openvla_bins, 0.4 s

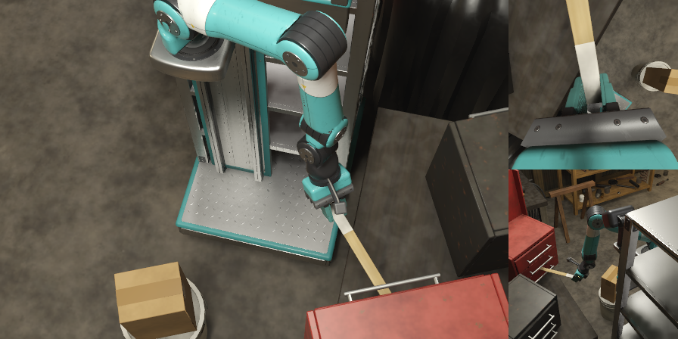R 179 91 1568, 25 74 62, -89 43 -15, 23. Camera 1590, -5 -41 -91

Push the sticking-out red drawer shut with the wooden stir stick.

123 148 135 125 99 66 0
